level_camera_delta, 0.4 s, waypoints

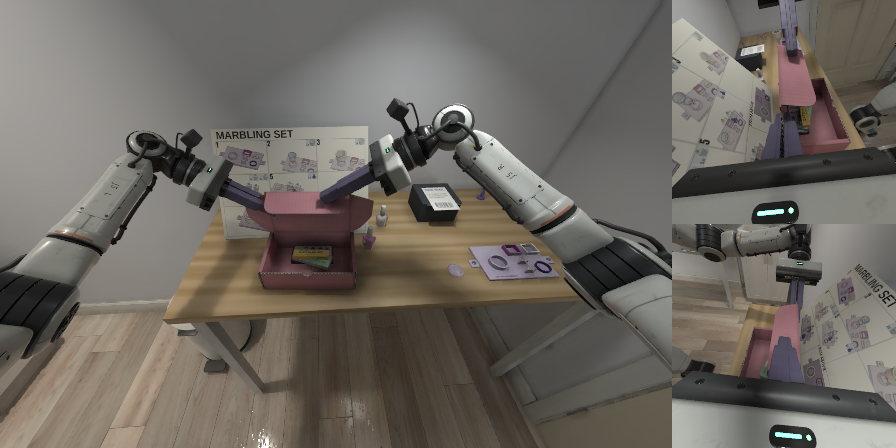R -19 286 406, -83 55 2, 2 -1 100, 0. L -151 345 437, 82 58 5, 4 3 -100, 3. Base. Head -4 42. Camera 489, 0 67 74, 100 0 0

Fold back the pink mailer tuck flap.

R532507503499500495501 L498500503499497500497 B500500500 E499500
